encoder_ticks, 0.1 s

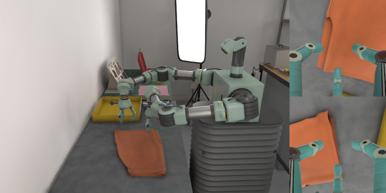R joints 92 26 -104 55 -110 95 -53, 643 -250 791, 0 0 -100, -62 -79 0, 66, tips 0 -41 147, 35 21 146, -35 20 147. L joints 79 -5 -83 79 -143 118 94, 466 -116 789, -1 0 -100, 62 79 0, 66, tips 0 41 147, 35 -20 146, -35 -21 147. Torso joints 249. Base. Camera 528 1256 1542, -1 -93 -37, -100 2 -2
3089,2348,865,2675,797,3132,1448,66,0,-41,147,35,21,146,-35,20,147,2944,1989,1108,2942,423,3395,3120,66,0,41,147,35,-20,146,-35,-21,147,249,0,0,2048

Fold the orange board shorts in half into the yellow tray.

3089,2349,865,2678,797,3132,1449,66,0,-41,146,35,21,146,-35,21,147,2944,1988,1108,2942,423,3395,3120,66,0,41,147,36,-20,146,-35,-20,147,249,-9,-24,2103
